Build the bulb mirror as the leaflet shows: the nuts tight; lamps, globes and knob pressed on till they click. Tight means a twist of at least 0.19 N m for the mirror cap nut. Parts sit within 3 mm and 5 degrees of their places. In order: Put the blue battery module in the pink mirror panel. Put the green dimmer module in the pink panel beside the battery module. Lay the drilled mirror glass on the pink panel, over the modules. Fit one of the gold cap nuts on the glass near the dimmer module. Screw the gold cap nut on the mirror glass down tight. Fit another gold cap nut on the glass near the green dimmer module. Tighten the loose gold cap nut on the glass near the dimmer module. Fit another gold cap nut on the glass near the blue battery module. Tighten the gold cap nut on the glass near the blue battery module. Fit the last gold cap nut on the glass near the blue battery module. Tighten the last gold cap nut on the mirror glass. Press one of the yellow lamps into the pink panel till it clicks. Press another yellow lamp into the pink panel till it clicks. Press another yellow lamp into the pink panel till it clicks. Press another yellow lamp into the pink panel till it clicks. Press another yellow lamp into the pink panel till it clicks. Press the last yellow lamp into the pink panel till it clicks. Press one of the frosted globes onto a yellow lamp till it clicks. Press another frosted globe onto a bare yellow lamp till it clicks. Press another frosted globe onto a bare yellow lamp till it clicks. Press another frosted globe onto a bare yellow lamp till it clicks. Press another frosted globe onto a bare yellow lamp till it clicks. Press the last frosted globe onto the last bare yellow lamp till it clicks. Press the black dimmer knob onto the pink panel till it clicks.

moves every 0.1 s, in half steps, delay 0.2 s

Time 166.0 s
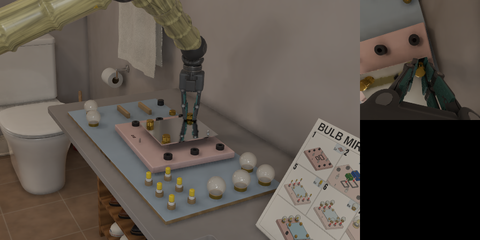C522 R510646616500600500595500470020e461524527

R499500502500608500500e473470541
R499500502500608500500
R499500502500606500500
R499500502500606500500
R499500502500608500500e466480549
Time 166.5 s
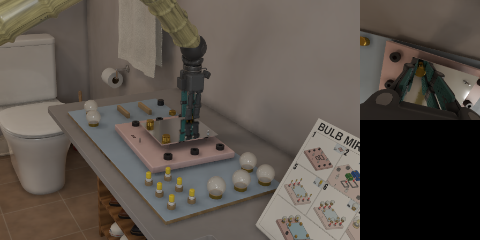C522 R510646616500600499527499404020e453515538

R499500502500606500500
R499502502500606500500
R497502503500608500500e464484556
R497502503500606500500
R497502503500606500500
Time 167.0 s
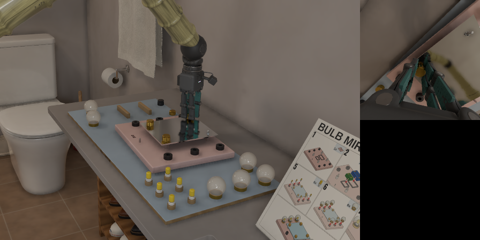C522 R510646616500600499434499425020e444510552

R497502503500606500500
R497502503500606500500e460500557
R497502503498606500500
R497502503498608500500
R497502503498606500500e461510559
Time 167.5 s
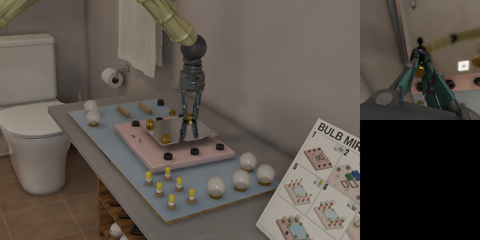C522 R510646616500600500401500514020e433509567

R497502503500602500500
R497502503500572500500
R497502503498530500500
hold
hold
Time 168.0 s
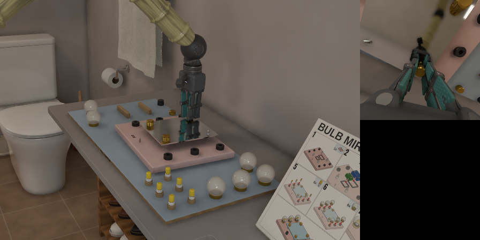C522 R510645616500600500442500582020e425511578

R497502503500498500511
hold
hold
R500500498
R501500496500482500500
